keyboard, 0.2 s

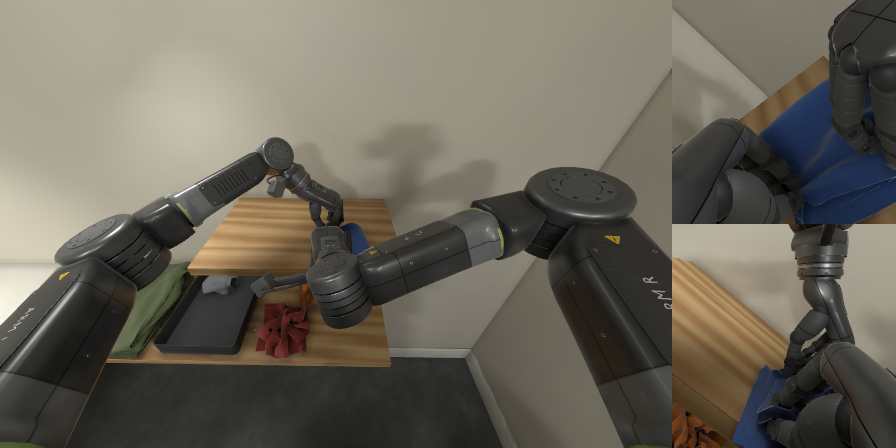R -30 354 364, -5 88 47, -9 -47 88, 0, tips 14 38 125, 23 49 125, 4 53 126, -13 47 122, -28 49 109. L -19 352 463, 5 100 0, -100 5 -3, 0, tips 17 -39 124, 23 -51 126, 4 -49 124, -13 -47 121, -27 -49 109. Base. Head 0 35. Camera 707, 0 58 81, 100 0 0

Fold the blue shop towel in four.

R> d1 f1 s3 k8 l1 thumb -1 -9 3 index 0 8 3 middle 0 6 2 ring 0 6 1 little -2 5 1 L> a3 f2 j1 thumb 0 8 2 index 1 -7 3 middle 0 -6 2 ring 0 -5 1 little -2 -5 1
